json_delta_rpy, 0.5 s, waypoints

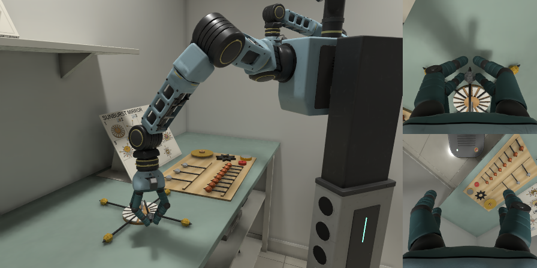R 322 40 443, 0 0 -100, 0 100 0, 112, tips 19 -66 131, 19 66 131, -19 66 131, -19 -66 131. L -6 610 61, -17 0 -99, 3 100 0, 7, tips 19 13 130, 19 -11 129, -19 -17 131, -19 17 131. Base. Camera -693 732 464, 91 -35 -24, -36 -93 1

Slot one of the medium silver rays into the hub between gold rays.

{"right": {"position": {"x": 0.2, "y": -0.1, "z": -0.1}, "index": {"index_x": 0.0, "index_y": -0.1, "index_z": 0.0}, "middle": {"middle_x": 0.0, "middle_y": -0.1, "middle_z": 0.0}, "ring": {"ring_x": 0.0, "ring_y": 0.1, "ring_z": 0.0}}, "left": {"position": {"x": -15.3, "y": 5.7, "z": -4.3}, "rotation": {"roll": 0.3, "pitch": -0.2, "yaw": 1.8}, "grip": 0.04, "thumb": {"thumb_x": 0.0, "thumb_y": 0.4, "thumb_z": -0.2}, "index": {"index_x": 0.0, "index_y": -1.1, "index_z": 0.5}, "middle": {"middle_x": 0.0, "middle_y": 6.0, "middle_z": -2.1}, "ring": {"ring_x": 0.0, "ring_y": -5.6, "ring_z": -2.1}}, "base": {"forward": 0.0, "left": 0.2, "turn_left": 0.0}}
